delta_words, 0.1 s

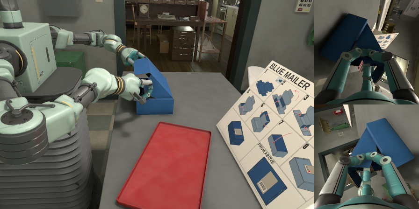R -18 351 786, 64 35 68, -68 67 29, 1, tips 0 -7 145, 6 0 145, -11 7 149. L -40 352 1017, 75 36 -56, 62 -66 42, 1, tips 0 6 146, 5 -2 144, -13 -6 149. Base. Camera 1308, 2 47 88, 100 -4 0

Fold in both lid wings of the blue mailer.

R down 4 away 1 ccw 1 tipleft 1 open 23t500519488i474488479m530482475 L down 3 near 2 tipleft 1 open 23t500479486i477513482m532517475 B500500500
